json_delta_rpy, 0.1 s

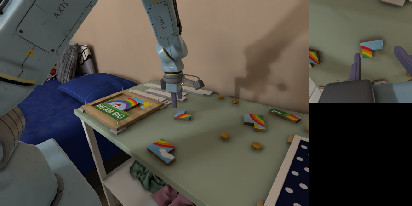R 548 -12 68, 0 0 -100, 92 39 0, 66. Base. Camera 119 -381 341, 60 67 -42, 71 -70 -10

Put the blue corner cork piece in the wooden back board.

{"arm": {"position": {"x": 0.0, "y": -1.9, "z": -5.7}, "rotation": {"roll": -0.4, "pitch": 0.3, "yaw": -0.8}}}
